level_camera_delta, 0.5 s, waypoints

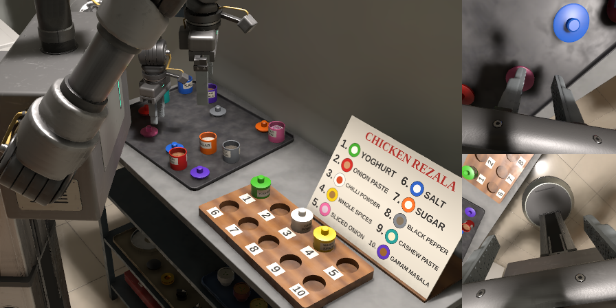R -53 612 1160, 0 100 0, -4 0 -100, 110. L -222 1019 1725, 0 100 0, -35 0 -94, 34. Base. Camera 1110, 0 56 83, 100 0 0

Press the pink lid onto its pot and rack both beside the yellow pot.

R501500500 L466503540501500500500 B500500500
